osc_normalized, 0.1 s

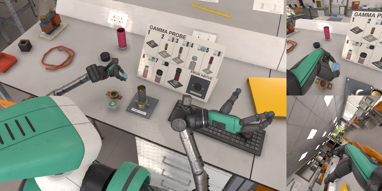R 391 -454 438, 82 -54 17, -56 -82 10, 96, tips 15 -12 123, 21 106 124, 4 106 125, -13 107 122, -28 104 102. L 597 115 127, 33 -47 -82, -82 -57 0, 16, tips 16 -25 124, 16 -69 125, 7 -45 62, -10 -43 56, -22 -42 51. Base. Camera -127 -353 1019, 56 28 -78, 41 -91 -4

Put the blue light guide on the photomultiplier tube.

[0.000, 0.000, 0.000, 0.000, 0.000, 0.000, -1.00, 0.000, 0.000, 0.000, 0.000, 0.000, 0.000, 0.000, 0.000, 0.000, 0.000, 0.000, 0.000, 0.000, 0.000, 0.000, -0.032, -0.099, 0.075, 0.005, -0.001, -0.048, 0.98, 0.000, 0.000, 0.000, 0.000, 0.000, 0.000, 0.000, 0.000, 0.000, 0.000, 0.000, 0.000, 0.000, 0.000, 0.000, 0.000, 0.000, 0.000]
